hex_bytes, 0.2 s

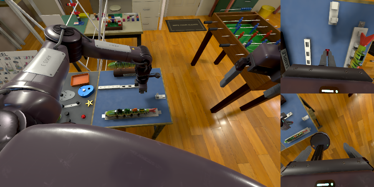R 308 269 181, 0 100 0, 95 0 -30, 110. L 11 622 390, 0 100 0, 7 0 -100, 5. Base. Head 18 59. Camera 1498, 0 86 51, 100 0 0

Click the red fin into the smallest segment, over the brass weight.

8008008008008008000007D2A3D782800800800FFF800800800800800
